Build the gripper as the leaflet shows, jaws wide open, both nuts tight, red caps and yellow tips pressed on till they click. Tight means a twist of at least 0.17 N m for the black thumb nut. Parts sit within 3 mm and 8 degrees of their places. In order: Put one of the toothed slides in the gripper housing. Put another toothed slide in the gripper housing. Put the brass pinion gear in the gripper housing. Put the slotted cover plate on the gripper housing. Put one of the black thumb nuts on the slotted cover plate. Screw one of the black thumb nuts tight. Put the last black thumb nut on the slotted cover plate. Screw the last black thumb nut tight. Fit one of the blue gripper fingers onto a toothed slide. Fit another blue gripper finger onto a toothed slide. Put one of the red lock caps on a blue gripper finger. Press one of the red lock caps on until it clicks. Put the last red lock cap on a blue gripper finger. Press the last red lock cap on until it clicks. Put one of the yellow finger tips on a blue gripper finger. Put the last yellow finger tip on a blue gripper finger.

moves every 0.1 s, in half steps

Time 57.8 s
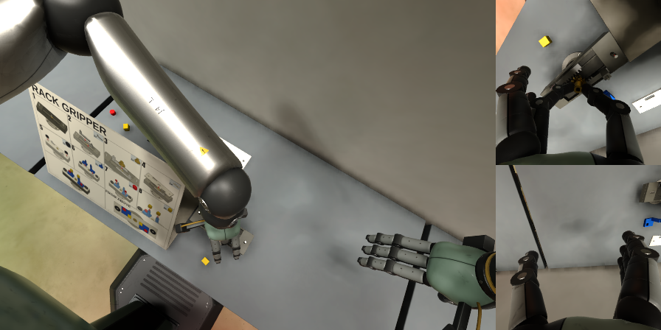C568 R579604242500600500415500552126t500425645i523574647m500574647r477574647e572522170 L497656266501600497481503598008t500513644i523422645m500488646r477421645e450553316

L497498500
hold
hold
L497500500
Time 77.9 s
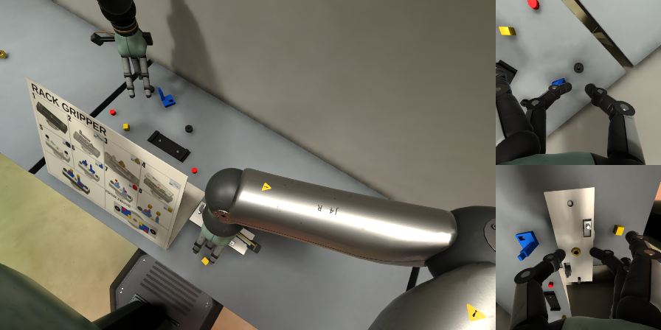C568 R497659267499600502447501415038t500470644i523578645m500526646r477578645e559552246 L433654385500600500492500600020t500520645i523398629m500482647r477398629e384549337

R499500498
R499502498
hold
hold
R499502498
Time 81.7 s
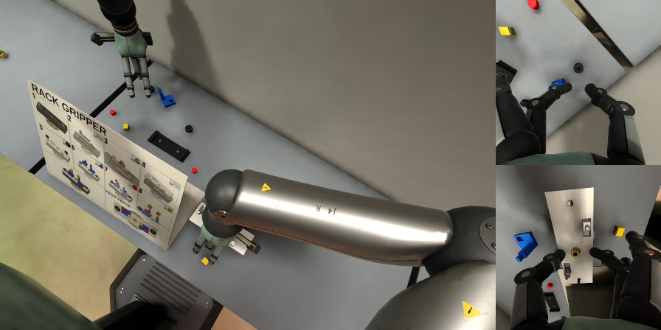C568 R497660267499600502447501415038t500470644i523578645m500525646r477578645e560553246 L433654385500600500492500600020t500520645i523398629m500482647r477398629e384549337

R498504494
hold
R498504497
R498500497
hold
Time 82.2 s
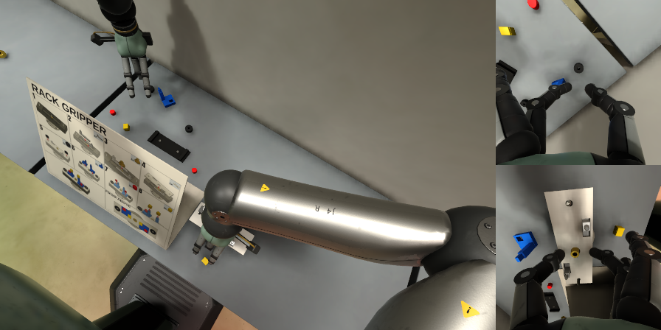C568 R497660267499600502447501415038t500469644i523578645m500525646r477578645e559554247 L433654385500600500492500600020t500520645i523398629m500482647r477398629e384549337

R499500498
hold
R499502498
R499504498
hold
R498502501
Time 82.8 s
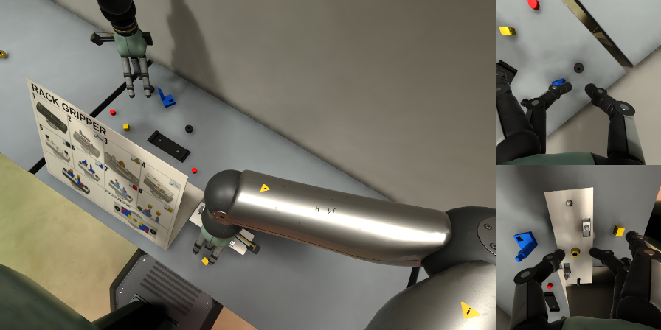C568 R497660267499600502447501415038t500469644i523578645m500525645r477578645e559554247 L433654385500600500492500600020t500520645i523398629m500482647r477398629e384549337

R498500504
R498500504
R498498504
R498496504
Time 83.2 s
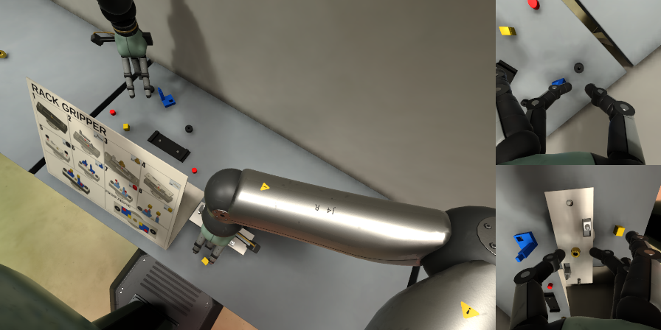C568 R497660267499600501447501415038t500470644i523578645m500525646r477578645e559554247 L433654385500600500492500600020t500520645i523398629m500482647r477398629e384549337

R501498502
R500500500
R500502500
R500504500
hold
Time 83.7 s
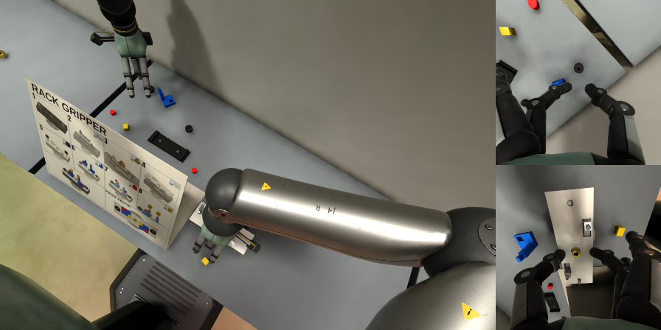C568 R497660267499600502447501415038t500470644i523578645m500526646r477578645e560554246 L433653385500600500491500600020t500520645i523398629m500482647r477398629e384549337

R501502502
R501500502
R503500500
R502502499
hold
R502504499
hold
R503502498
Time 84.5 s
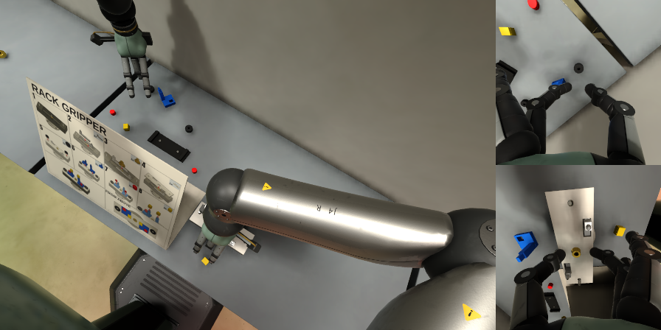C568 R498660267499600502447501415038t500470644i523578645m500526646r477578645e560554246 L433654385500600500492500600020t500520645i523398629m500482647r477398629e384549337

R504500499
hold
R505498496
R505496496
